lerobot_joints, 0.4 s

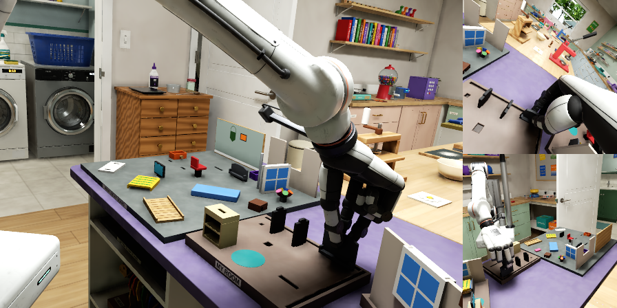R joints -6 20 102 31 33 -67, 691 153 79, 3 3 -100, 82 57 4, 3, tips 20 53 177, 34 76 179, 9 78 178, -14 61 79, -31 59 72. Torso joints 403. Base. Camera 473 -488 378, 2 97 -26, 100 1 10
{"j1.pos": -5.7, "j2.pos": 19.5, "j3.pos": 101.8, "j4.pos": 31.1, "j5.pos": 33.5, "j6.pos": -67.5, "grip.pos": 2, "thumb_x.pos": 20.4, "thumb_y.pos": 53.3, "thumb_z.pos": 177.1, "index_x.pos": 34.1, "index_y.pos": 76.2, "index_z.pos": 179.0, "middle_x.pos": 9.3, "middle_y.pos": 78.1, "middle_z.pos": 178.1, "ring_x.pos": -14.0, "ring_y.pos": 61.0, "ring_z.pos": 79.2, "little_x.pos": -31.0, "little_y.pos": 59.0, "little_z.pos": 72.3, "t1.pos": 403.3, "forward.pos": 0.0, "left.pos": 0.0, "turn_left.pos": 0.0}

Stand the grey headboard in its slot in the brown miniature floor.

{"j1.pos": -5.7, "j2.pos": 19.6, "j3.pos": 101.8, "j4.pos": 31.2, "j5.pos": 33.4, "j6.pos": -67.5, "grip.pos": 8, "thumb_x.pos": 21.4, "thumb_y.pos": 47.4, "thumb_z.pos": 177.1, "index_x.pos": 34.1, "index_y.pos": 84.6, "index_z.pos": 178.9, "middle_x.pos": 9.3, "middle_y.pos": 84.5, "middle_z.pos": 178.0, "ring_x.pos": -14.1, "ring_y.pos": 60.2, "ring_z.pos": 81.5, "little_x.pos": -30.2, "little_y.pos": 58.0, "little_z.pos": 74.4, "t1.pos": 403.3, "forward.pos": 0.0, "left.pos": 0.1, "turn_left.pos": 0.0}
